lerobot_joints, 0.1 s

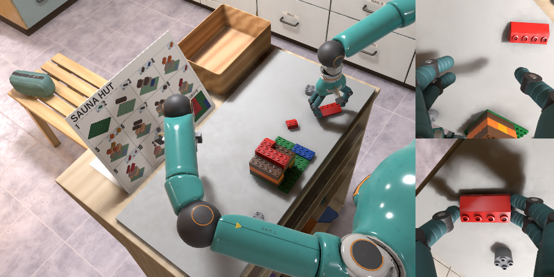R joints 124 87 -92 128 104 -85 12, 398 -254 898, -6 -9 -99, 60 79 -11, 61, tips 0 -40 145, 12 39 147, -12 39 146. L joints 125 59 -84 77 -75 93 -9, 594 180 959, 0 1 -100, 58 -82 -1, 75, tips 0 47 146, 12 -46 146, -12 -45 146. Torso joints 382. Base. Camera 46 583 1951, 45 -40 -80, -77 -63 -13
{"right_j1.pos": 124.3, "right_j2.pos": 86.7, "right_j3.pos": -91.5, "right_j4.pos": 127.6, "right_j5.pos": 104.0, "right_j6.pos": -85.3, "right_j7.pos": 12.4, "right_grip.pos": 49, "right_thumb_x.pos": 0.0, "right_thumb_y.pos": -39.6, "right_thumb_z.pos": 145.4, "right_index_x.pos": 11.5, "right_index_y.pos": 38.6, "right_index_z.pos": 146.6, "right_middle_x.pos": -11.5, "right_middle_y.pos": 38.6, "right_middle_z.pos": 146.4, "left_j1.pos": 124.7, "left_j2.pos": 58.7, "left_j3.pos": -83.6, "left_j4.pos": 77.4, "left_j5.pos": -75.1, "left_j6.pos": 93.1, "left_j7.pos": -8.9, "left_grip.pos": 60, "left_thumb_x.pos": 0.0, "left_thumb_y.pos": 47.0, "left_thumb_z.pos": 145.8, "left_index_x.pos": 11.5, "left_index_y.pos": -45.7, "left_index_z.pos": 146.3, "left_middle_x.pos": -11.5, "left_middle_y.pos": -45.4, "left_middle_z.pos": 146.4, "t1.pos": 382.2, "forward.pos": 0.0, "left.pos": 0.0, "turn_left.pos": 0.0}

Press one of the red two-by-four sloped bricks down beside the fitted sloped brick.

{"right_j1.pos": 125.7, "right_j2.pos": 85.7, "right_j3.pos": -89.7, "right_j4.pos": 127.0, "right_j5.pos": 106.3, "right_j6.pos": -87.1, "right_j7.pos": 8.2, "right_grip.pos": 36, "right_thumb_x.pos": 0.0, "right_thumb_y.pos": -29.6, "right_thumb_z.pos": 143.7, "right_index_x.pos": 11.5, "right_index_y.pos": 33.2, "right_index_z.pos": 146.0, "right_middle_x.pos": -11.5, "right_middle_y.pos": 31.8, "right_middle_z.pos": 145.5, "left_j1.pos": 124.6, "left_j2.pos": 58.7, "left_j3.pos": -83.6, "left_j4.pos": 77.4, "left_j5.pos": -75.1, "left_j6.pos": 93.1, "left_j7.pos": -9.0, "left_grip.pos": 60, "left_thumb_x.pos": 0.0, "left_thumb_y.pos": 47.0, "left_thumb_z.pos": 145.9, "left_index_x.pos": 11.5, "left_index_y.pos": -45.8, "left_index_z.pos": 146.1, "left_middle_x.pos": -11.5, "left_middle_y.pos": -45.8, "left_middle_z.pos": 146.4, "t1.pos": 382.2, "forward.pos": -0.1, "left.pos": 0.1, "turn_left.pos": 0.0}
